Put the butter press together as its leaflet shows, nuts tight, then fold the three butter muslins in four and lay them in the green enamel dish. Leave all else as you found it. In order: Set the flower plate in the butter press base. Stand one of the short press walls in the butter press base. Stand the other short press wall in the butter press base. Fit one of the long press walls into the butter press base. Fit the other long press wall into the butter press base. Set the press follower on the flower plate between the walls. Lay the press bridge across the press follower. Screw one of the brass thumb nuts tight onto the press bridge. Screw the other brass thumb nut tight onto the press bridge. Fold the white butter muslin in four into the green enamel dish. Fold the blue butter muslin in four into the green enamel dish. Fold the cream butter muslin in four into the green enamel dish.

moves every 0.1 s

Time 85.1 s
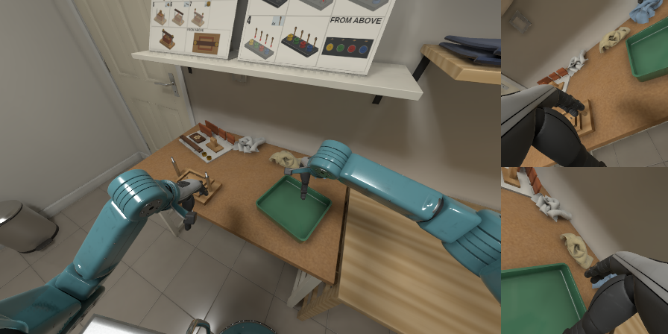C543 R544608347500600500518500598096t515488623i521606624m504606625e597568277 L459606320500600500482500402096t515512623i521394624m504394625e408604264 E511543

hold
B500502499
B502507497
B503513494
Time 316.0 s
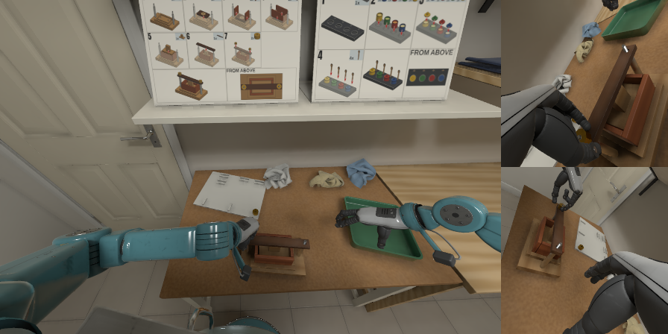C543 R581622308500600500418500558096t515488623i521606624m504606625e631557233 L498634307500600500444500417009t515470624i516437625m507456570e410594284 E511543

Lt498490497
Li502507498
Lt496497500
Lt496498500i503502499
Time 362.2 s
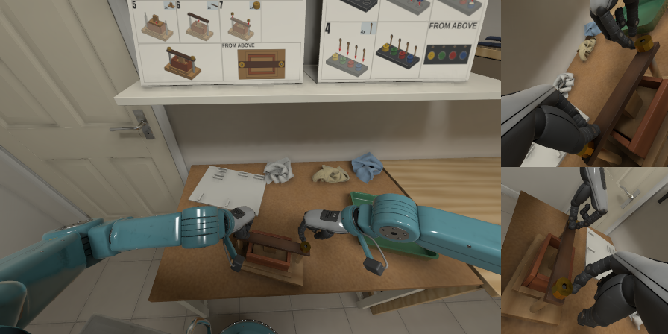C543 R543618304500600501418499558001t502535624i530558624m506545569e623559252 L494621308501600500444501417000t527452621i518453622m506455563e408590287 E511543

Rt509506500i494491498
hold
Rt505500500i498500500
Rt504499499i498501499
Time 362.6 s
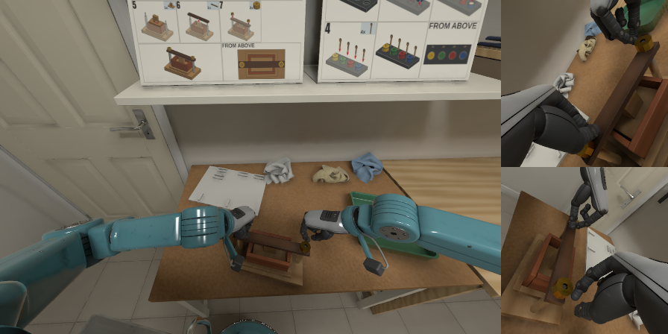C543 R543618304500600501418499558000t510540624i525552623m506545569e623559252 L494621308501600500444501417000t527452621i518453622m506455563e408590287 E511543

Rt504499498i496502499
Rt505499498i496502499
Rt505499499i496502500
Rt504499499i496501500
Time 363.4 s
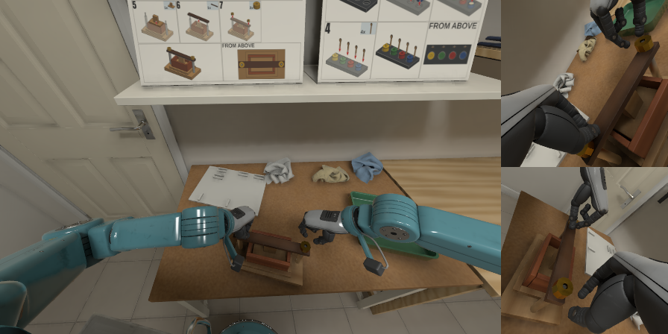C543 R543618304500600501418499558011t515528624i515564625m507545569e623559252 L494621308501600500444501417000t527452621i518453622m506455563e408590287 E511543

Rt496492501i503507501
Rt491498500i509501500
Rt486504500i513496500
Rt486508500i514493500
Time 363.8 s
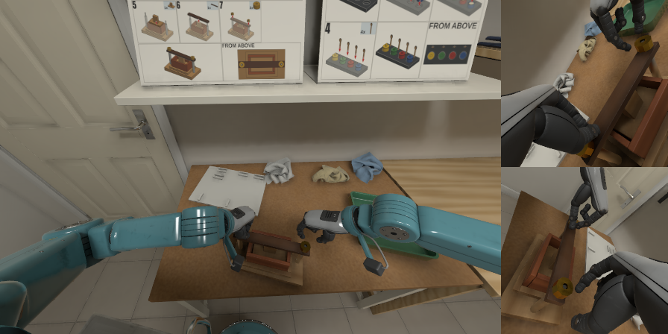C543 R543618304500600501418499558015t504525624i526566625m506545569e623559252 L494621308501600500444501417000t527452621i518453622m506455563e408590287 E511543

Rt492509500i508492500
Rt500510500i500491499
Rt507511499i494489497
Rt509510499i493488497
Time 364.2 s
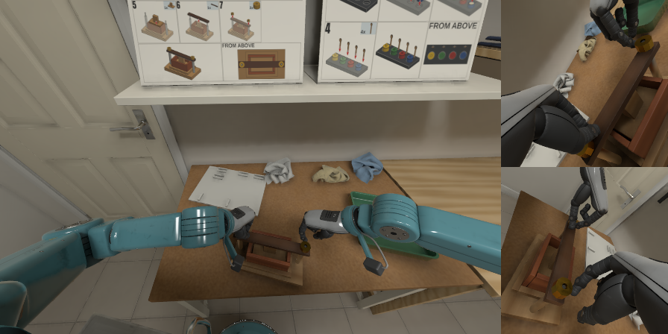C543 R543618304500600501418499558000t503538624i528555624m506545569e623559252 L494621308501600500444501417000t527452621i518453622m506455563e408590287 E511543

Rt508504500i496494498
Rt505500500i498499499
Rt504498500i498502500
Rt504498499i497502500
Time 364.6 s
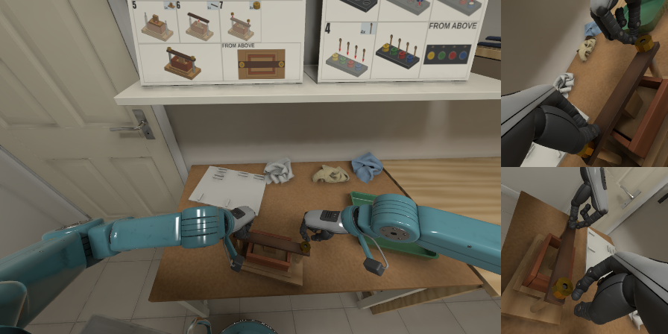C543 R543618304500600501418499558000t510539624i524552622m506545569e623559252 L494621308501600500444501417000t527452621i518453622m506455563e408590287 E511543

Rt504499499i496502500
Rt505499498i496502499
Rt505499499i496501500
Ri496501500
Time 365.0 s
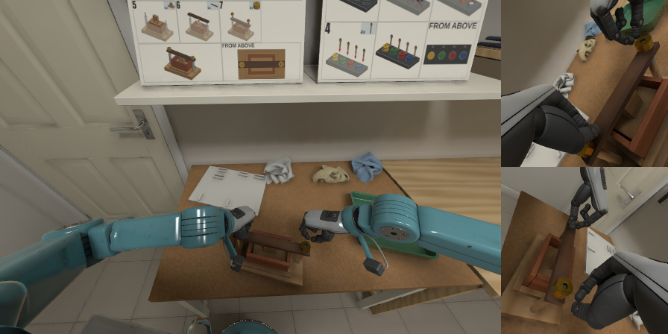C543 R543618304500600501418499558000t516538622i519554622m506545569e623559252 L494621308501600500444501417000t527452621i518453622m506455563e408590287 E511543

Rt503500500
Rt498488502i497512503
Rt498485502i498515503
Rt496487501i500513502
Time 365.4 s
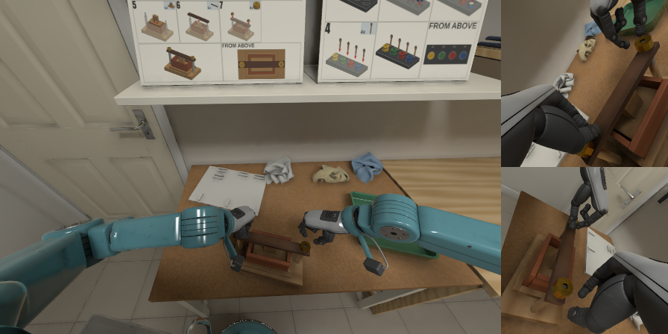C543 R543618304500600501418499558013t516527624i516566625m506545569e623559252 L494621308501600500444501417000t527452621i518453622m506455563e408590287 E511543

Rt493494500i506505500
Rt487501500i512498500
Rt485506500i514494500
Rt489508500i510492500
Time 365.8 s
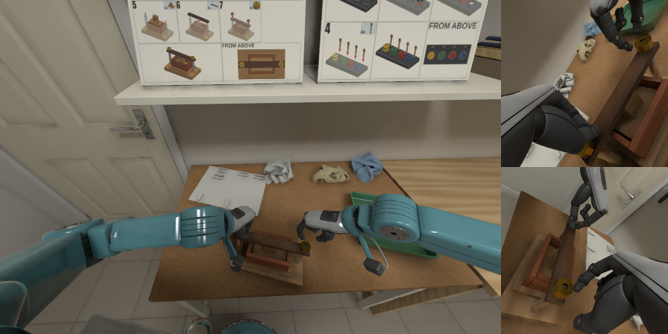C543 R543618304500600501418499558013t501527624i529565625m506545569e623559252 L494621308501600500444501417000t527452621i518453622m506455563e408590287 E511543

Rt497509500i503492499
Rt505510500i497490498
Rt508511499i493488497
R500501500t509506500i495492498
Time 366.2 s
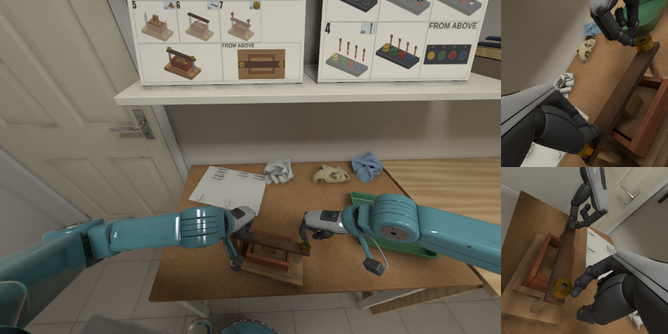C543 R543618304500600501418499558000t505539624i527553623m506545569e623559252 L494621308501600500444501417000t527452621i518453622m506455563e408590287 E511543

Rt506502500i497497499
Rt504499500i498501500
Rt503499499i497502500
Rt504499499i496502500
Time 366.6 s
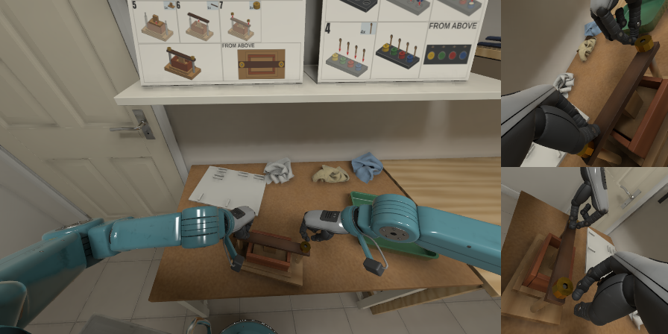C543 R543619304500600501418499558000t511540623i523553623m506545569e623559252 L494621308501600500444501417000t527452621i518453622m506455563e408590287 E511543

Rt505499499i496501500
Rt505499499i496501500
Rt504499499i496501500
Rt504500499i497501500
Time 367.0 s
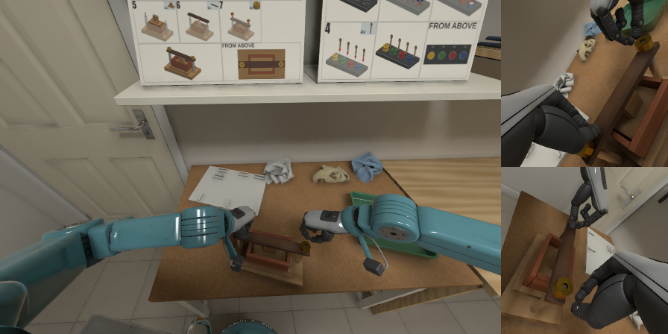C543 R543619304500600501418499558000t516539622i518554623m506545569e623559252 L494621308501600500444501417000t527452621i518453622m506455563e408590287 E511543

Rt499488502i497511502
Rt498485502i498514502
Rt498486502i499513502
Rt495493501i503506501
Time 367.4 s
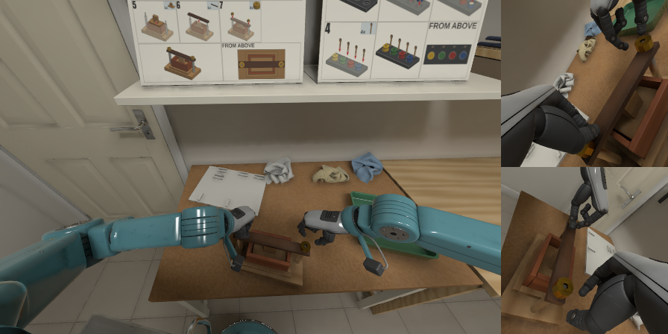C543 R543619304500600501418499558017t515525624i516568625m506545569e623559252 L494621308501600500444501417000t527452621i518453622m506455563e408590287 E511543

Rt489499500i509500500
Rt485505500i514495500
Rt486508500i513493500
Rt493509500i506492500
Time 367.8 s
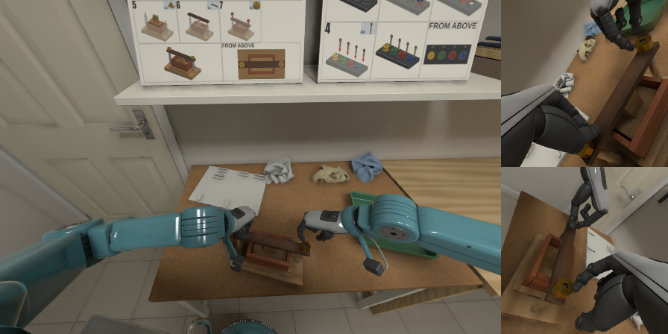C543 R543619304500600501418499558010t499529625i531563625m506545569e623559252 L494621308501600500444501417000t527452621i518453622m506455563e408590287 E511543

Rt502510499i499491498
Rt508511499i494489497
Rt510507500
Rt507503500i496495499
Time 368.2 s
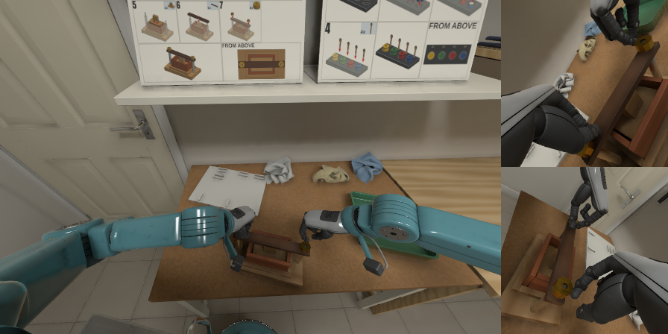C543 R543619304500600501418499558000t507539624i526552623m506545569e623559252 L494621308501600500444501417000t527452621i518453622m506455563e408590287 E511543

Rt505500500
Rt503499499i497501500
Rt504499499i497502500
Rt505499498i496502499
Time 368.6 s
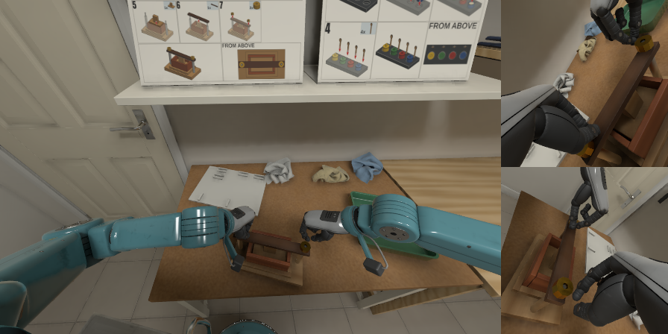C543 R543619304500600501418499558000t512539623i523553623m506545569e623559252 L494621308501600500444501417000t527452621i518453622m506455563e408590287 E511543

Rt505499499i496502500
Rt504499499i495501500
Rt503500499
Rt499489502i496510503
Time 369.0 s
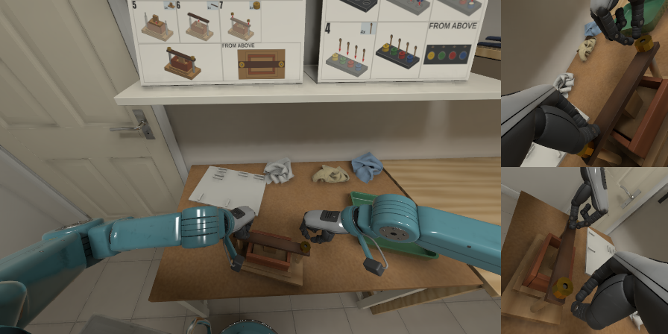C543 R543619304500600501418499558000t517538622i517555623m506545569e623559252 L494621308501600500444501417000t527452621i518453622m506455563e408590287 E511543

Rt499487502i498512502
Rt499486502i499513502
Rt497492500i501507500
Rt492497500i507503500
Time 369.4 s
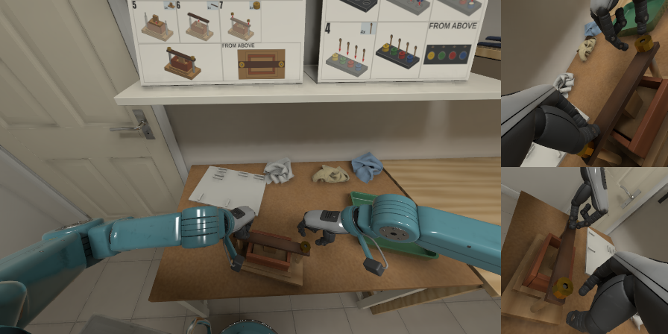C543 R543619304500600501418499558018t514524624i517568625m506545569e623559252 L494621308501600500444501417000t527452621i518453622m506455563e408590287 E511543

Rt486503500i512497500
Rt485507500i514493500
Rt490508500i509492500
Rt499509500i502492499
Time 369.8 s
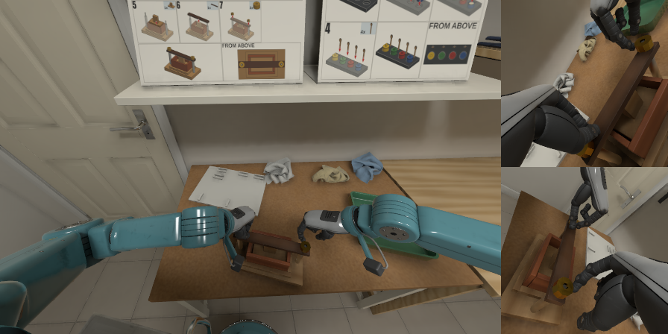C543 R543619304500600501418499558008t498530624i531562625m506545569e623559252 L494621308501600500444501417000t527452621i518453622m506455563e408590287 E511543

Rt506511500i496490498
Rt509511499i493489497
Rt508505500i495493498
Rt506501500
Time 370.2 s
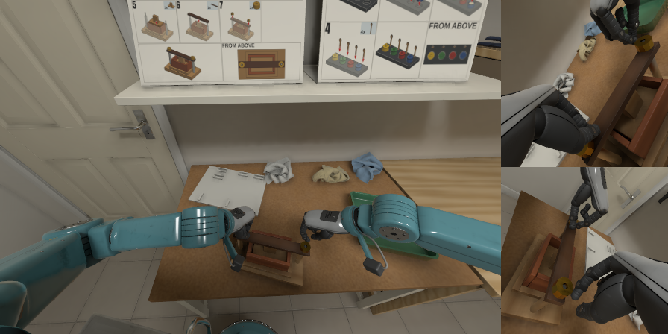C543 R543619304500600501418499558000t508540624i525551622m506545569e623559252 L494621308501600500444501417000t527452621i518453622m506455563e408590287 E511543

Rt504498500i498501500
Rt504498499i497502500
Rt504499499i496502500
Rt505499499i496502500
